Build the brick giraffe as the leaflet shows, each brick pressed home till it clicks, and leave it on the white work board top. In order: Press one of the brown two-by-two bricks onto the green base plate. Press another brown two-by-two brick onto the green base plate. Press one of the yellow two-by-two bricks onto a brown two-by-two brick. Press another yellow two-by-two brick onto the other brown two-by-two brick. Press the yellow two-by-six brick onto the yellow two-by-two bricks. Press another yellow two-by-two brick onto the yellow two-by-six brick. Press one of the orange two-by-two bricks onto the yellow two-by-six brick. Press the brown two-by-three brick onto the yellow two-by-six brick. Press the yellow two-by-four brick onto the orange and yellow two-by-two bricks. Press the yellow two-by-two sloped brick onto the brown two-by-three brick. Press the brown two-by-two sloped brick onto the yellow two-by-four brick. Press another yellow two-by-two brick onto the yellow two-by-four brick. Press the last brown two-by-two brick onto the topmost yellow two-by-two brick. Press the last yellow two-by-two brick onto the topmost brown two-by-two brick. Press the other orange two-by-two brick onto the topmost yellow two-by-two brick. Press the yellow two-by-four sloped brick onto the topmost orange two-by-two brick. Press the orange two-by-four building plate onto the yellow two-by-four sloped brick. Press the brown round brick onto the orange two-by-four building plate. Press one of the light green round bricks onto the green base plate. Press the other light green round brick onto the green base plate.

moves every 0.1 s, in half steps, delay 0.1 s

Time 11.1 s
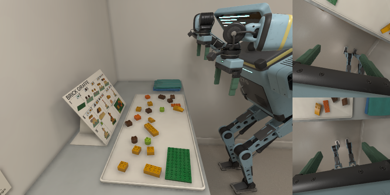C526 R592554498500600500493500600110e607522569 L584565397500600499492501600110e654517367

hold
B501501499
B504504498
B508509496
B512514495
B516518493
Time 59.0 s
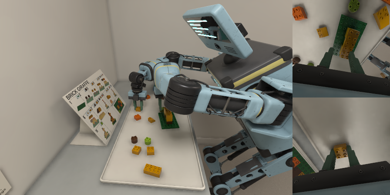C526 R487628468500600500597500475031e547560514 L524606430500600500599500516045e531550353

R502474500 L409492416498466500500e512502445
R507450495500498500500 L409512416498466500500e511508451
R535438474500492500500 L416528421500468500500e508516459
R568440449500486500500 L423538427500472500500
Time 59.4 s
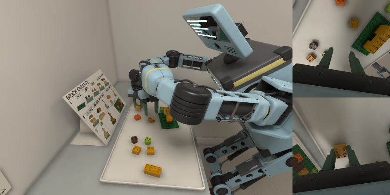C526 R488622468500600500597500476031e547557515 L504603412500600500592500540045e533550340

R591448435500482500500e513452507 L440530443498478502500
R602462431500480498500e512458501 L462522464498486502500
R606466427498478498500e509462493 L482510484500492502500
R607466425498478498500 L494504495
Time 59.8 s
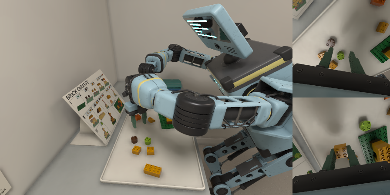C526 R506611455499600500599501489030e550547517 L491610399500600500584500555045e534555335

R605468425500478498500
R596478432500480500500 L500500500
R563506455498486500500
R528530481498494498500
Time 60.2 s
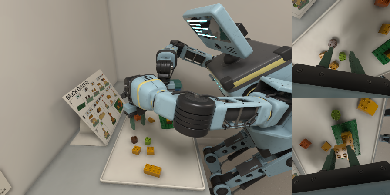C526 R528605440499600501600501505030e551540512 L491610398500600500583500556045e534555335

R509528495
hold
hold
hold
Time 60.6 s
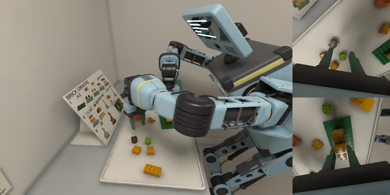C526 R532609437500600500600500507031e550542511 L491610399500600500583500556045e534555335

hold
R498504500500502500500
R498508500
R500512500500502500500
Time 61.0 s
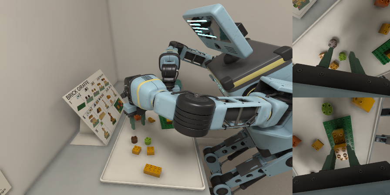C526 R532610437500600500600500506031e550543511 L491610399500600500583500556045e534555335

R500514500
R500518500
R500522500e498502498
R500522500e498502496
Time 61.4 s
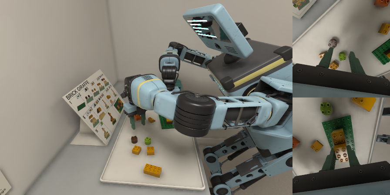C526 R532612437500600500600500506031e549544511 L491610399500600500583500556045e534555335

Re498504498
hold
hold
R500510500
R500502500500500500511
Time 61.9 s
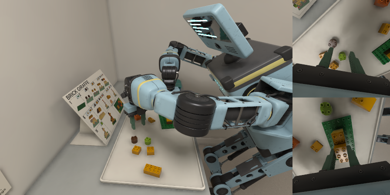C526 R532612437500600500600500506031e550543510 L491610399500600500583500556045e534555335

hold
R500502500
hold
R500494500 L500500504
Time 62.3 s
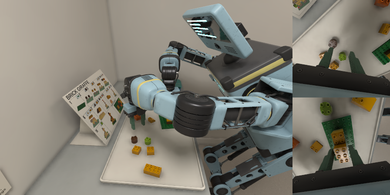C526 R532612437500600500600500506042e550543510 L491610398500600500583500556045e534555335

R500474504500498500500 L498502522
R498456516500494500500 L495504548
R496466558500482500500 L492506578
R493486604500468500503 L489508603
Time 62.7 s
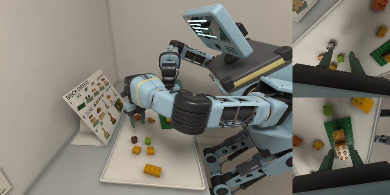C526 R532606440500600500600500510042e552540516 L490610405500600500583500556045e531556344

R492504630500460500500 L487508617e482500611
R493514636500456500500 L489508622
R496518634502456500500e561530603 L488508615
R496520634502456500500e568528594 L489514603
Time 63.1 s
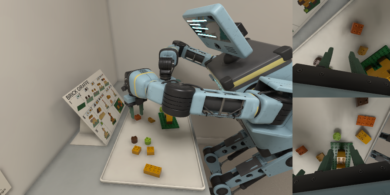C526 R530607468500600499592500539045e564547540 L487612431500600500583500556045e528557369

R494518634502456500500e573530586 L493524570
R494518634502456500500e574534576 L497532532
R494518630502456498500e574528564 L497526506
R495518618502460498500
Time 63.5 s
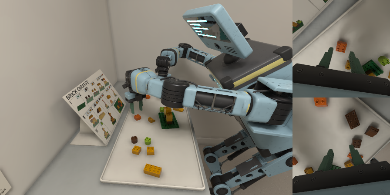C526 R529611493500600499577501564045e576552554 L486617443500600500583500556045e529561380

R497530580502474500500
R498540540502486500500
R499528512
hold
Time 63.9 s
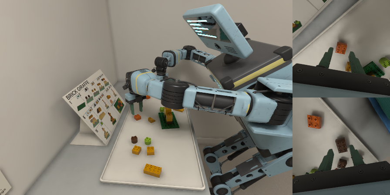C526 R528617511500600500562500579045e586557561 L486618443500600500583500556045e529561380

hold
hold
hold
L500524500
L502544500500502500500
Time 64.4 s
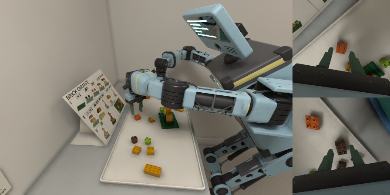C526 R528618511500600500562500579045e586558561 L486618443500600500583500556045e529561379

L502546500
L500532500
L500518500
hold
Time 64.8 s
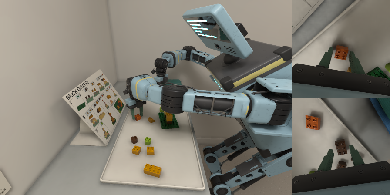C526 R528618511500600500562500579045e586558561 L486627443500600500583500555045e529566379

hold
L500500500500500500476
hold
hold
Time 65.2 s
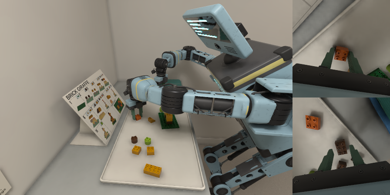C526 R528618511500600500562500579045e586558561 L486627443500600500584500555031e529566379

hold
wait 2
L500478500
L506454501500502500500
L532438501500510500500e500458482
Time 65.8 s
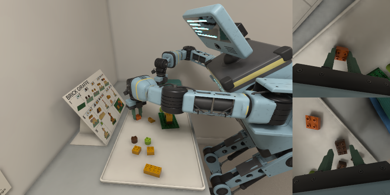C526 R528618511500600500562500579045e586558561 L486626443500600500584500555031e529566379

L564438505500522498500e501450468
R500500500 L592444508500532500500
L610458510500536498500
L614462510500538498500
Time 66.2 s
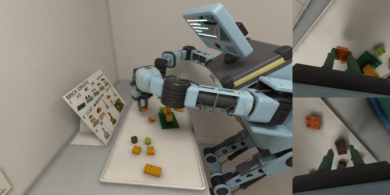C526 R528618511500600500562500579045e586557561 L501612445499600500592501539031e529555371

L614466508500540498500e504474484
L608472508500538498500e505474490
L594482504500532498500e504482498
L559508496498520498500
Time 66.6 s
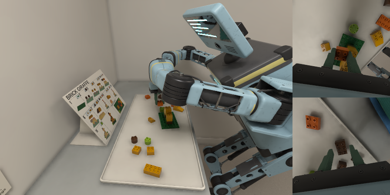C526 R528618511500600500562500579045e586557561 L523606446499600500599501515031e530551369

L523528492
L505524494
hold
hold
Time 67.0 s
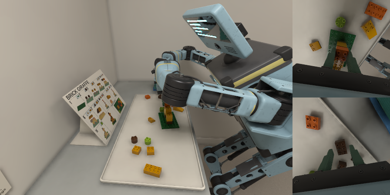C526 R528618511500600500562500579045e586558561 L530609445500600500600500506030e529552368

L500500500
hold
L500502496
L501504494
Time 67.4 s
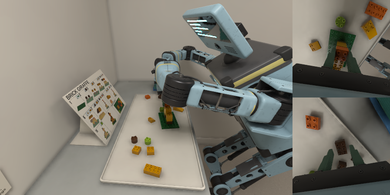C526 R528618511500600500562500579045e586558561 L530609445500600500600500506030e529552368

L500506496
L500506498
L500508500
L500510500
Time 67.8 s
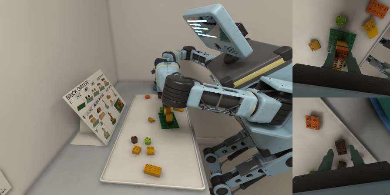C526 R528618511500600500562500579045e586558561 L530610444500600500600500506030e529552367

L500516500
L502522500
L502522500500500500500
hold
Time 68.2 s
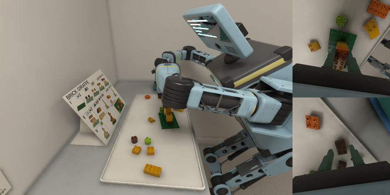C526 R528618511500600500562500579045e586558561 L530612444500600500600500506030e529553367

hold
R498524498 L500510500
R498546496 L500504500
R500548498 L500502500
R500534500
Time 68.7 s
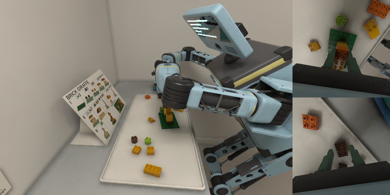C526 R528623511500600500562500579045e585560561 L530612444500600500600500506030e529553367

R500518500
hold
hold
R500500500500500500476 L500502500500502500511
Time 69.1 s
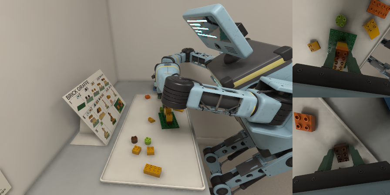C526 R528628511500600500562500579045e584562561 L530612444500600500600500506030e529553367

hold
hold
hold
hold
